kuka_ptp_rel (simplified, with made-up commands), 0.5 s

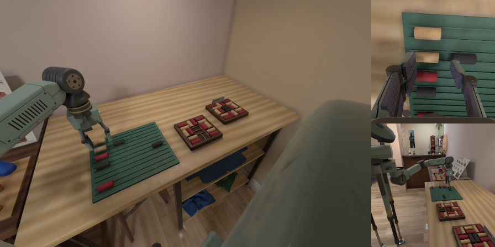R joints -41 102 78 98 76 100 133, 723 -82 64, 0 0 -100, -21 -98 0, 55. Torso joints 596. Base. Camera 217 -59 475, 55 -53 -65, -70 -72 0

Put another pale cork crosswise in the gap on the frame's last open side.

PTP_REL {A1 -0.93, A2 -0.68, A3 0.16, A4 -0.19, A5 0.63, A6 -0.12, A7 3.32}
